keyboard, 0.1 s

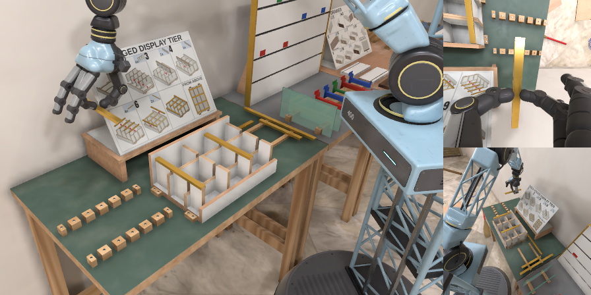R -313 486 923, -17 97 -17, -66 -24 -71, 9, tips 0 -18 158, 30 95 176, 0 14 160, -30 95 176. Base. Camera 768, 2 55 84, 100 -3 0

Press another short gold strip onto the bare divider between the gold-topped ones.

> d27 s4 x9
